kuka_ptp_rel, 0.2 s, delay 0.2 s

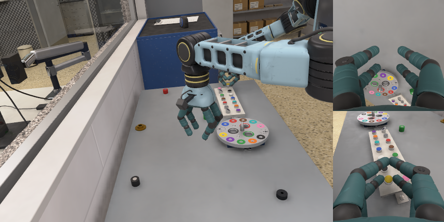R joints -31 61 14 79 135 -84 -22, 335 -393 55, 24 89 -39, 97 -26 0, 0, tips 19 -5 131, 19 8 131, -19 15 131, -19 -15 131. L joints 86 38 -90 92 -94 88 21, 506 152 145, 0 1 -100, 84 -54 0, 30, tips 18 23 131, 19 -23 131, -19 -22 131, -19 23 131. Torso joints 656. Base. Camera 540 767 531, 7 -88 -46, -99 -2 -11

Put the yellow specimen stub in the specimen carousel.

R: PTP_REL {A1 2.57, A2 0.62, A3 -4.59, A4 6.18, A5 -0.79, A6 4.85, A7 3.12}
L: PTP_REL {A1 -0.05, A2 -0.02, A3 -0.03, A4 -0.03, A5 -0.05, A6 -0.06, A7 0.00}
L: GRIP(29.6)
